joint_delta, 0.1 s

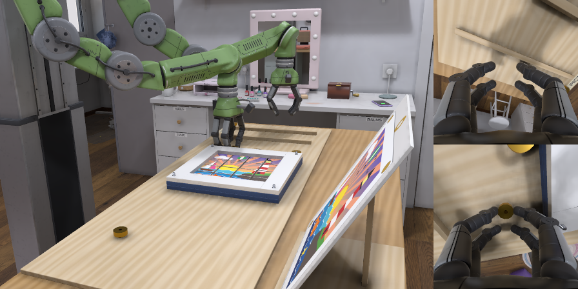R joints -48 18 31 49 139 120 -68, 427 180 25, 0 0 -100, -26 -97 0, 23, tips 18 -19 147, 18 20 147, -18 16 147, -18 -16 146. L joints 29 27 15 67 126 140 117, 534 448 79, 0 0 -100, -94 -34 0, 34, tips 18 25 147, 18 -25 147, -18 -25 147, -18 25 147. Torso joints 792. Base. Camera 851 -983 400, -35 89 -29, 93 36 -3

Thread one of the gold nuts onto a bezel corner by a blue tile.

R500498510501492515491483t500508497i500487496m500490496r500510496 L500500500500500500500501t500500500i500500500m500500500r500500500 B500500500
